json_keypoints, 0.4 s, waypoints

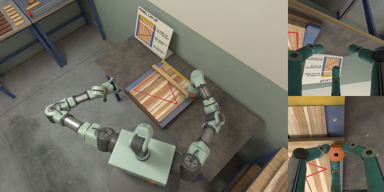R 593 -158 946, 0 -1 -100, -88 -47 0, 27, tips 0 -22 146, 20 10 146, -18 10 145. L 482 424 988, 68 0 -73, -37 87 -34, 58, tips 0 37 146, 32 -18 146, -31 -18 146. Base. Camera -104 -119 2163, 42 22 -88, 32 -94 -8
{"right": {"points": [593.3, -156.7, 1065.6, 614.0, -146.6, 945.5, 572.6, -168.6, 945.7], "thumb": [0.0, -21.7, 146.2], "index": [19.5, 10.0, 145.6], "middle": [-18.1, 10.0, 145.4]}, "left": {"points": [400.3, 424.3, 1076.0, 467.6, 457.7, 974.7, 496.0, 390.6, 1001.2], "thumb": [0.0, 37.0, 146.2], "index": [31.9, -18.4, 146.2], "middle": [-31.5, -18.4, 146.2]}, "base": [0.0, 0.0, 0.000]}

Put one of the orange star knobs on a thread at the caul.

{"right": {"points": [593.7, -157.5, 1056.4, 609.3, -157.4, 936.3, 577.2, -157.7, 936.5], "thumb": [0.0, -6.1, 139.9], "index": [4.6, -1.7, 137.6], "middle": [-3.9, -0.7, 137.4]}, "left": {"points": [400.2, 424.3, 1075.8, 467.6, 457.9, 974.7, 496.0, 390.7, 1001.1], "thumb": [0.0, 37.2, 146.3], "index": [32.0, -18.4, 146.7], "middle": [-31.5, -18.5, 146.1]}, "base": [0.0, -0.1, 0.000]}
